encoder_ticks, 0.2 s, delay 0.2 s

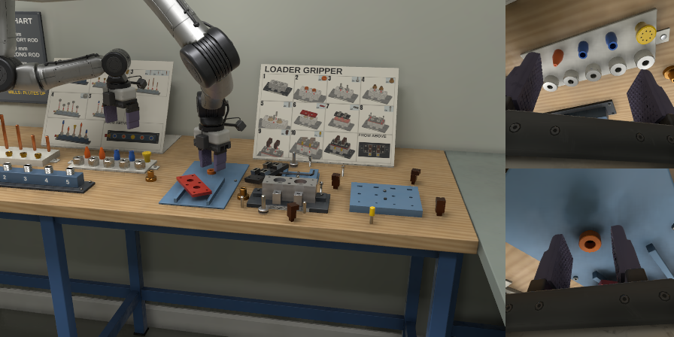R joints 7 49 -58 99 34 -63 49, 286 -300 34, 0 -1 -100, -1 -100 1, 44. L joints -12 3 -49 111 -7 -101 47, 200 -11 125, 0 0 -100, 0 -100 0, 94. Torso joints 602. Base. Camera -745 -1335 573, 71 61 -36, 65 -76 0
2132,2602,1387,3176,2437,1326,2611,44,1908,2080,1496,3310,1963,904,2581,94,602,0,0,2048

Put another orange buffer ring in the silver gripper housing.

2131,2591,1385,3155,2433,1340,2606,44,1909,2080,1496,3310,1963,904,2581,94,602,0,0,2048
